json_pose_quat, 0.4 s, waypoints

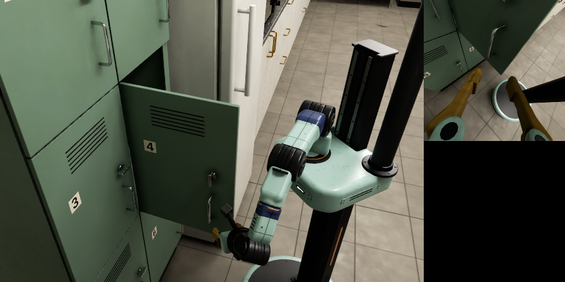R 331 28 808, -15 -78 -61, -98 19 0, 50. Camera 676 606 1597, -37 -72 -58, -89 45 0
{"arm": {"position": [0.331, 0.028, 0.808], "rotation": [0.340, 0.569, -0.694, 0.281], "gripper": 0.050}}

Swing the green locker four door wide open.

{"arm": {"position": [0.316, 0.045, 0.813], "rotation": [0.324, 0.588, -0.689, 0.273]}}
